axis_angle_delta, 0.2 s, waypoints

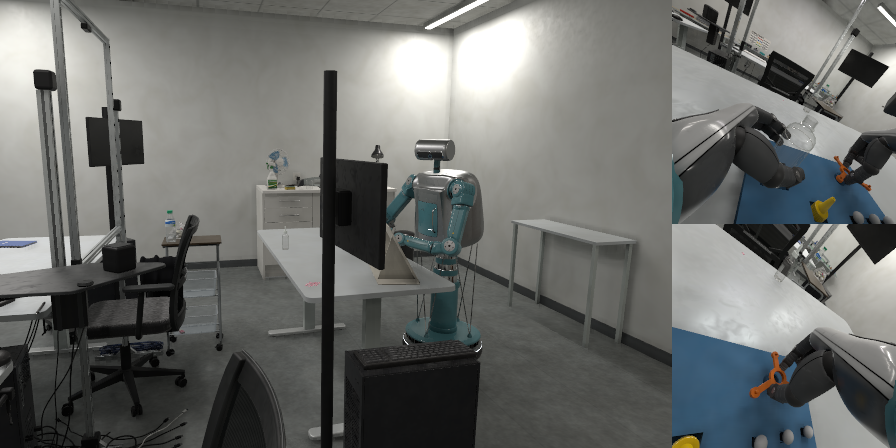R 490 -262 43, 0 0 -100, 79 -61 0, 13, tips 15 27 124, 16 65 126, 7 44 64. L 489 -99 60, 13 -93 -34, -99 -14 0, 47, tips 15 -16 124, 24 -78 125, 6 -78 125. Base. Camera 1636 2289 626, -37 -91 -17, -93 37 1

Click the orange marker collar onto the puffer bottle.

right position: 0.0 0.6 1.9; rotation: 0.00 0.00 1.00 9.5; gripper: 0.0; thumb: 0.1 1.2 -0.3; index: 0.2 -1.2 -0.4; middle: 0.0 0.1 -0.1
left position: 0.0 0.0 0.0; gripper: 4.8; thumb: 0.0 0.0 0.0; index: 0.0 0.0 0.0; middle: 0.0 0.0 0.0
base: 0.0 0.0 0.0
